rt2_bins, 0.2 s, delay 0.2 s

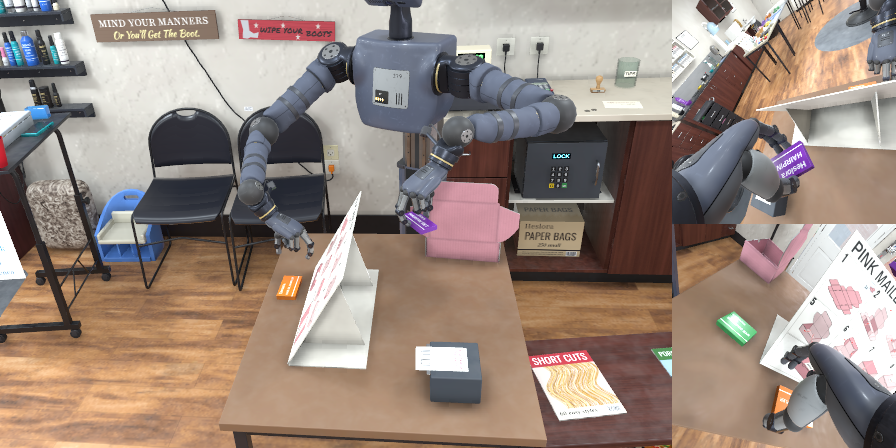R 541 -100 878, 1 0 -100, -28 96 -1, 78, tips 15 1 124, 24 93 126, 6 93 125, -10 41 66, -21 38 59. L 562 310 1110, 0 0 -100, -87 49 0, 40, tips 15 -19 124, 24 -74 126, 7 -74 125, -10 -43 56, -22 -41 51. Base. Camera 1713 881 1828, -71 -50 -49, -54 84 -6

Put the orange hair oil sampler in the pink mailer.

0 130 128 128 128 129 128 49 128 128 128 128 128 128 128 128 128 128 128 128 128 128 128 130 128 127 128 129 128 188 128 128 128 128 128 128 128 128 128 128 128 128 128 128 128 154 128 128
